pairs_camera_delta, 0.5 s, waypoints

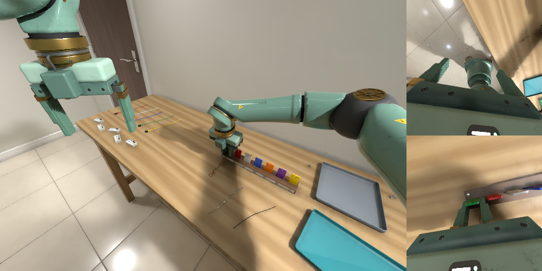R 95 63 602, 18 64 75, 79 36 -50, 25. L -206 -18 304, 0 80 60, 99 -6 8, 110. Base. Camera 443, 0 -80 -60

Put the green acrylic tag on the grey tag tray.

R: position x=+2 y=-22 z=-17 rotation rx=+0.0 ry=+0.3 rz=+2.0 grip=-3 | L: position x=+0 y=+0 z=+0 | base forward=+0 left=+0 turn_left=+0.0
